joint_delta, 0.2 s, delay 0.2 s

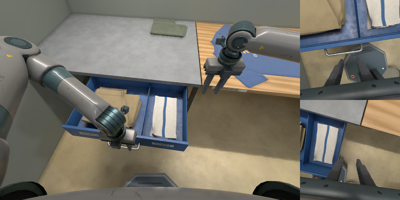R joints 87 54 -90 118 -93 88 -114, 526 -276 906, 0 0 -100, -3 -100 0, 44. L joints 84 25 -124 142 57 -74 116, 316 116 761, 0 0 -100, -14 -99 0, 44. Torso joints 680. Base. Head 0 54. Camera 128 -1 1394, 58 0 -82, 0 -100 0

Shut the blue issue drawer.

R499500500500499499500500 L442504471458431510488500 B500500500
